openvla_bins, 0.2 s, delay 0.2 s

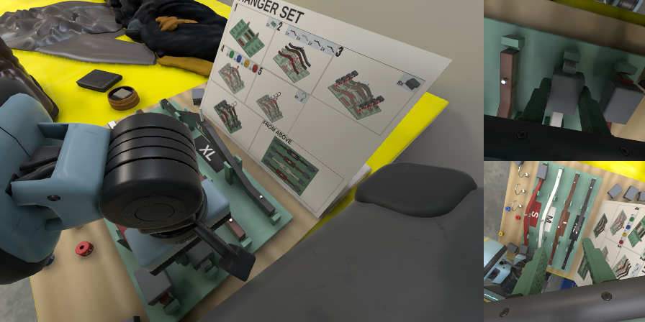R -107 -293 168, -22 59 78, 34 -70 63, 46. L -72 136 337, -1 61 79, -77 50 -40, 36. Base. Head -34 52. Camera 410, 0 -62 -79

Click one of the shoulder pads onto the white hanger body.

128 128 128 128 128 128 107 128 124 121 128 128 128 110 128 128 128 128 128
